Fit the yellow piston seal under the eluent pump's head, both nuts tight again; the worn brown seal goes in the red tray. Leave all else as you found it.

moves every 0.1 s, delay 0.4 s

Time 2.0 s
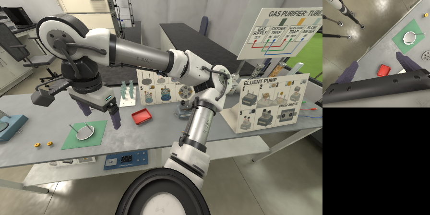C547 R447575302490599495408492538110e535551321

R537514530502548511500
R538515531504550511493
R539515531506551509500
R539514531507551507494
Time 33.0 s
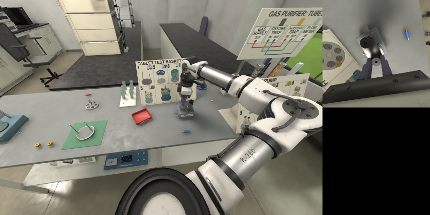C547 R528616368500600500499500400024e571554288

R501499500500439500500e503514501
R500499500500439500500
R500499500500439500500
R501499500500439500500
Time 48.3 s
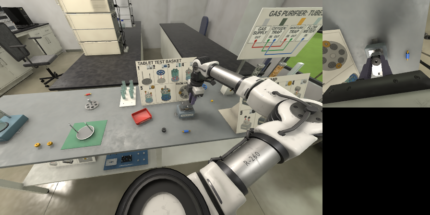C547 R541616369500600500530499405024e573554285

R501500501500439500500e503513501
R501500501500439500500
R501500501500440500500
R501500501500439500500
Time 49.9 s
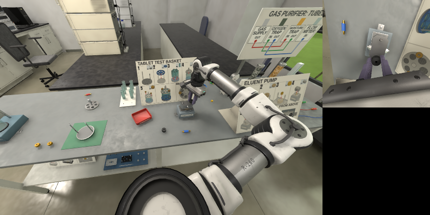C547 R541616370500600500437500577024e576569287

R501500500500493500500
hold
hold
R501500500500501500510
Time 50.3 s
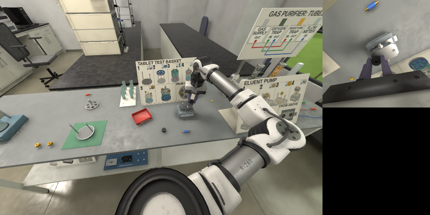C547 R541616370500600500400500507024e576573287

R501500500500501500509
hold
hold
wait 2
R499500500500513500500
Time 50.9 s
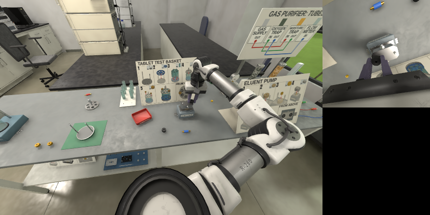C547 R541616370500600500400500501024e576573287

R500500500500536500500
R500500500500554500500
R500500500500560500500
R500500500500561500500
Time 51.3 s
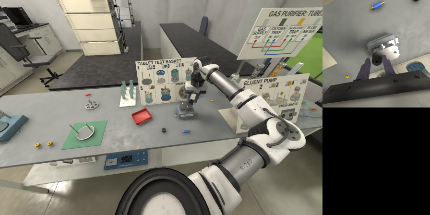C547 R541616370500600500400500503033e576573287

R500500500500561500500
R500500500500561500500
R500500500500561501500
R500500500500561501500
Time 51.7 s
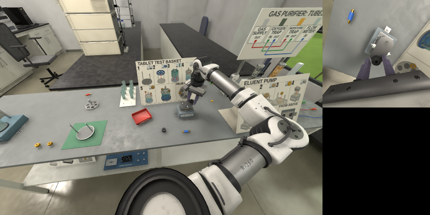C547 R541616370500600500429500571033e576571287

R500500500500560500500
R500500500500560500500
R500500500500561500500
R500500500500561500500
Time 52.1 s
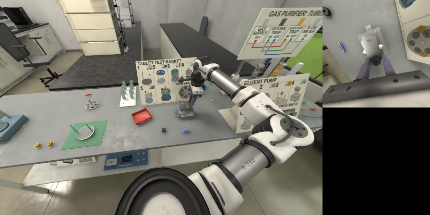C547 R541616370500600500510500599033e576568286

R500499500500561500500
R499499500500560500500
R500500500500560500500
R500500500500561500500
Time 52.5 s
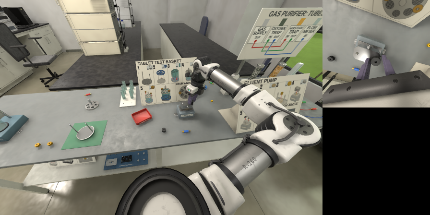C547 R542617370500600500583500556033e576565286

R500500500500561500500
R500500500499561500500
R499500500500561501500
R500500500500561500500e497491500
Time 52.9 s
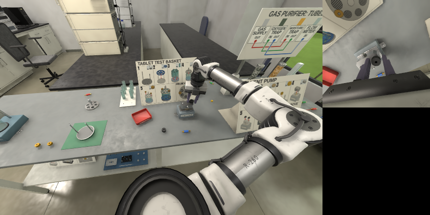C547 R541616370500600500596500472033e575561285

R500500500500560500500
R500500500500560500500
R500499500500561500500
R500499500500548500466
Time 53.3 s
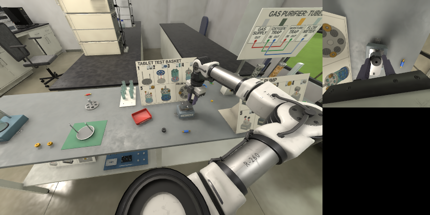C547 R541617370500600500539500408033e574556285

R500500500500524500500
hold
hold
hold
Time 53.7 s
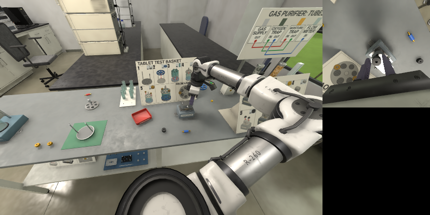C547 R541616370500600500455500411033e572551285

R500500501
R500500501500487500500
R500500501500464500500
R500500501500446500500
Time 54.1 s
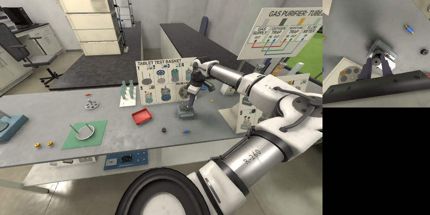C547 R541616369500600500445500417025e571549284

R500500501500439500500
R500500500500439500500
R500500500500439500500
R500500500500439500500
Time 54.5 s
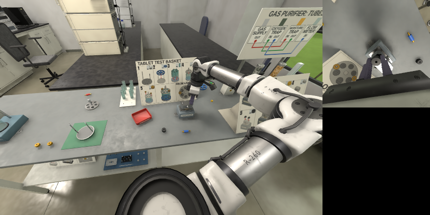C547 R541616370500600500475500403025e572550285

R500500500500439500500
R500500500500439500500e504516501
R500500500500439500500
R501500500500439500500
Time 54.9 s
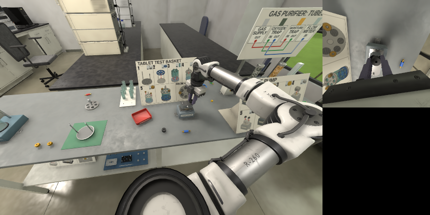C547 R541616370500600500559500419025e574556285

R501500500500439500500
R501500500500439500500
R501500500500440500500
R501500500500440500500
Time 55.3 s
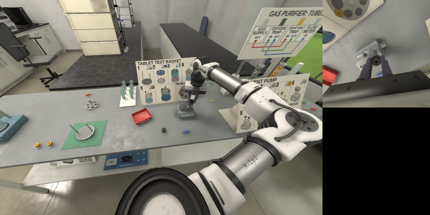C547 R541616370500600500600500494025e575562286

R501500500500439500500
R501500500500439500500
R501500500500439500500
R501500500500439500500
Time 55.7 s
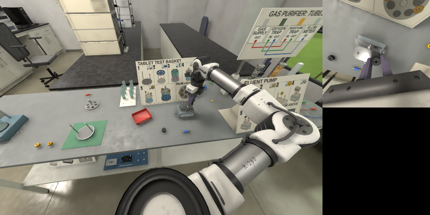C547 R541616370500600500568500573025e575565286

R501500500500439500500
R501500500500440501500
R501500500500440501500
R501500500500439500500
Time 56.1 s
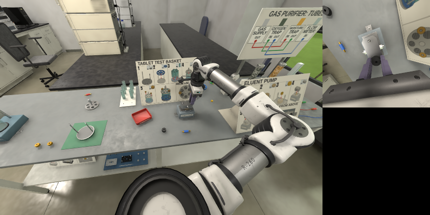C547 R541616370500600500486500599025e576568286

R501500500501439500500
R501500500500452500500
R501501500500476500500
hold
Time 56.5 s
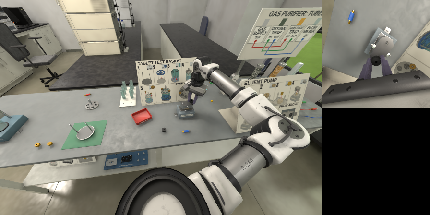C547 R541616370500600500415500553025e576570287

hold
R501501500500500500510
R501501500500500500508
hold
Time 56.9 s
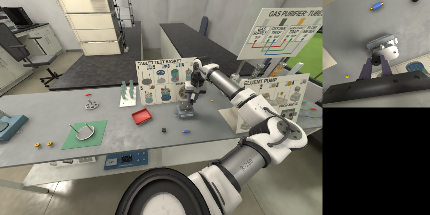C547 R541616370500600500400500501025e576572287

hold
R500500500500504500500
R499499500500525500500
R500499500500547500500e500500500
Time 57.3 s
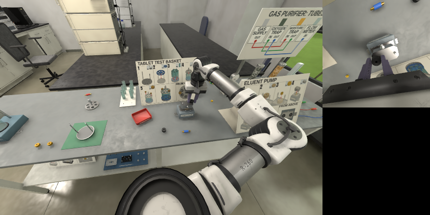C547 R541616370500600500400500501034e576572287

R500500500500558500500
R500501500500560500500
R500500500500561500500
R500500500500561500500
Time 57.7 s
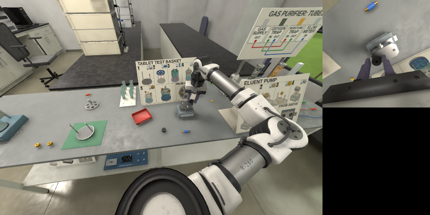C547 R541616370500600500403500524033e576572287

R500500501500561500500
R500499500500561500500
R499500500500561500500
R500500500500560500500
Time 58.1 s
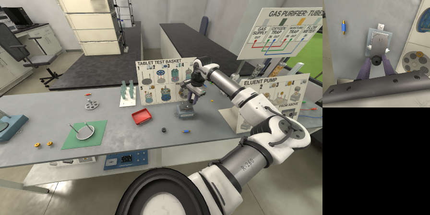C547 R541616370500600500456500590033e576570287

R500500500500560500500
R500500500500561500500
R500500500500561500500
R500499500500561500500
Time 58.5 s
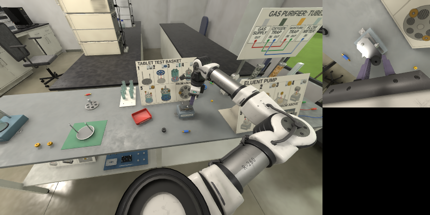C547 R541616370500600500542500591033e576567286

R500499500500561500500
R500500500500561500500
R500500500500560500500
R500500500500560500500
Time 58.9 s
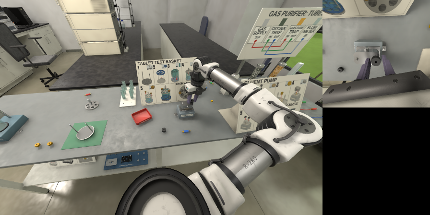C547 R541616370500600500597500526033e575564286

R500500500500561500500e498492500
R500500500500561500500
R500500500500560500500
R500500500500560500500
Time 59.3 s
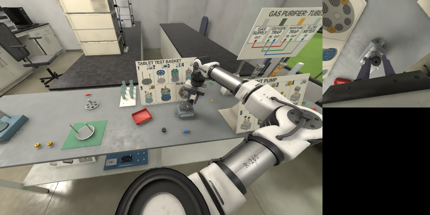C547 R541616370500600500581500442033e574559285

R499500500500561500500
R499500500500557500467
R500499500500536500500
R500499500500514501500
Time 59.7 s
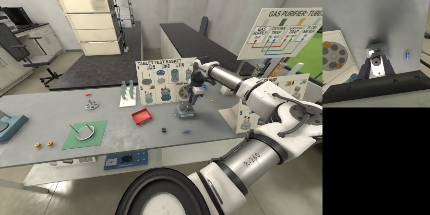C547 R541616370500600500507500400033e573555285

hold
hold
hold
R500500501500496500500
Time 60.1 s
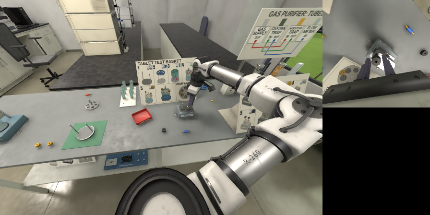C547 R541616370500600500445500416031e572550285

R500500501500475500500
R500500500500453500500
R501501500500442500500
R501501500500439500500
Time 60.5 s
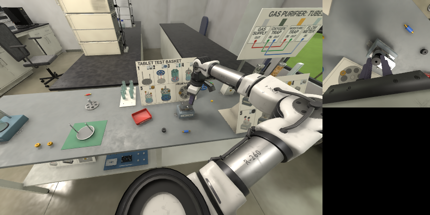C547 R541616370500600500445500416025e572550284

R501501500500439500500
R501501501500439500500
R501501501501440500500
R501501500501440500500e504516501
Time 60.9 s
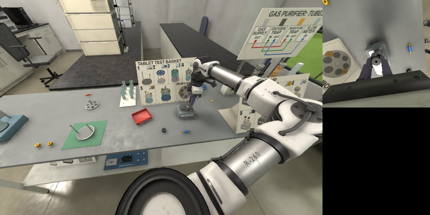C547 R541616370500600500508500400025e573553285

R501501500501439500500
R501501500501439500500
R501501501501439500500
R501501500500439500500
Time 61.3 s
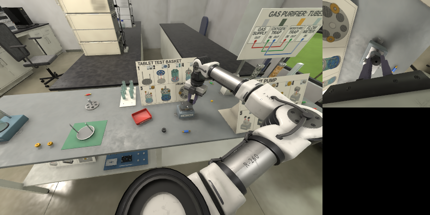C547 R541616370500600500582500443025e574558285

R501501500500439500500
R501501500501440500500
R501501500501440500500
R501501500500439500500
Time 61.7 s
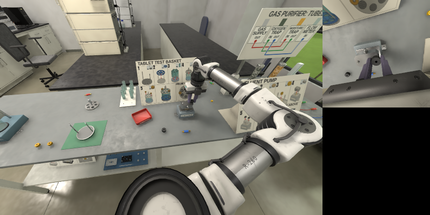C547 R541616370500600500596500527025e575563286

R501501500500439500500
R501501500500439500500
R501501500500439500500
R501501500500439500500
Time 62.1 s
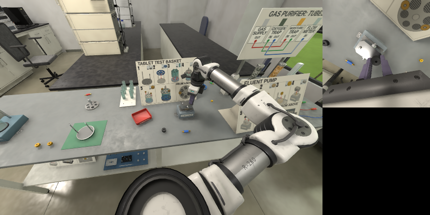C547 R541616370500600500541500591025e576566286

R501501500500440500500
R501501500500440500500
R501501500500439500500
R501501500500443500500e501510500
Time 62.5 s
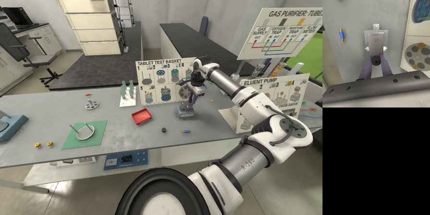C547 R541616370500600500455500589025e576569287

R501501500500464500500
R501501500500486500500
hold
hold
